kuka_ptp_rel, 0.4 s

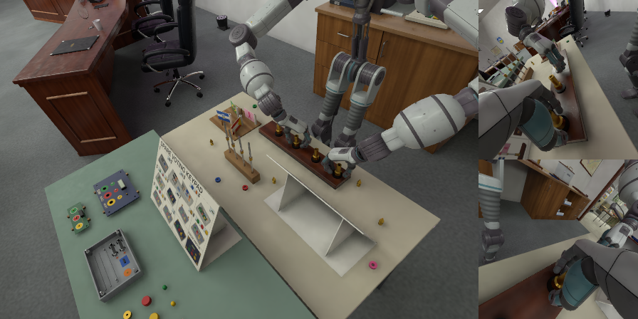R joints 66 24 -91 92 93 -56 -63, 480 114 58, 1 0 -100, -52 86 0, 39, tips 21 28 153, 33 87 154, 9 88 154. L joints 66 74 -97 102 113 -33 -68, 478 365 58, -1 0 -100, -30 95 1, 40, tips 21 -28 153, 33 -88 154, 9 -88 155. Torso joints 565. Base. Camera 1160 815 1017, -31 -61 -73, -80 58 -14

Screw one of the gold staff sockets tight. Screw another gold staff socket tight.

R: PTP_REL {A1 1.61, A2 -4.34, A3 -0.98, A4 -5.63, A5 5.72, A6 -10.27, A7 -17.61}
R: GRIP(38.1)
R: SET_thumb({thumb_x 0.0, thumb_y 0.9, thumb_z 0.0})
R: SET_middle({middle_x 0.0, middle_y -1.5, middle_z 0.0})
L: PTP_REL {A1 5.74, A2 1.90, A3 -9.10, A4 4.65, A5 -19.18, A6 12.31, A7 32.11}
L: GRIP(38.6)
L: SET_thumb({thumb_x 0.5, thumb_y -1.2, thumb_z 0.0})
L: SET_middle({middle_x 0.0, middle_y 1.9, middle_z -0.1})
